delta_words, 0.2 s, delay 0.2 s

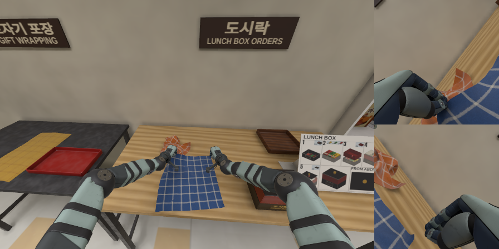R 150 619 587, -9 84 53, -13 -54 83, 0, tips 10 30 103, 16 36 103, 3 37 105, -11 40 102. L -74 629 607, 17 85 50, -26 53 -81, 0, tips 12 -36 104, 16 -42 105, 2 -39 106, -10 -39 102. Base. Camera 695, 0 56 83, 100 0 0

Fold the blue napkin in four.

R right 10 up 12 near 33 tipnear 13 ccw 1 tipright 2 open 45t502480501i501532502m500530500r500528499 L right 12 down 31 tipnear 13 tipleft 5t503486494i500510496m501505497 B500500500
